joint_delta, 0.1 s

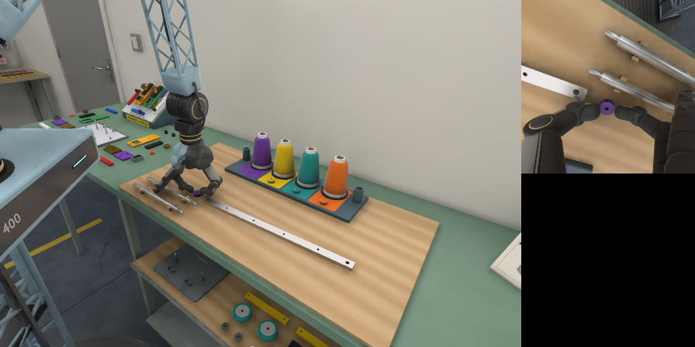R joints -45 39 5 132 -9 8 -107, 365 361 19, -1 3 -100, -96 29 2, 21, tips 0 -24 157, 30 119 162, 0 20 159, -30 123 159. Torso joints 592. Base. Camera 531 -416 526, 3 87 -49, 100 -3 2

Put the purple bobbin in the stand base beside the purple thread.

R500500500500500500500492t500504500i500506495m500497501r500502497 B500500500
